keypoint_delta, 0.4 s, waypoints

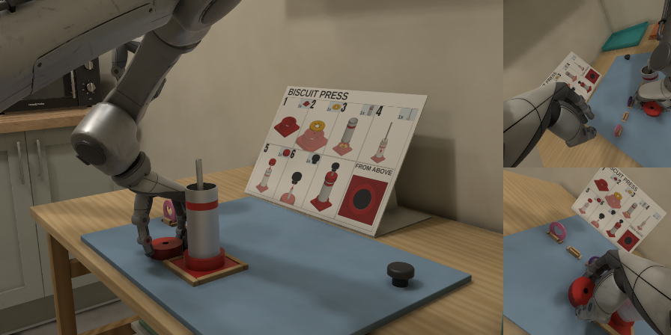R -158 332 856, 0 100 -1, 75 1 66, 51, tips 13 17 134, 26 84 135, 7 84 135, -11 80 132. L -225 90 1027, 0 100 0, -100 0 -9, 14, tips 16 -35 134, 25 -66 135, 7 -66 135, -11 -66 131. Camera 365, 0 23 97, 100 2 0

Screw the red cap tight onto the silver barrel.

R502432498512500511490499492t502528494i498482497m500489498r500497500 L500500500496500499505500500t500500500m500500500r500499500
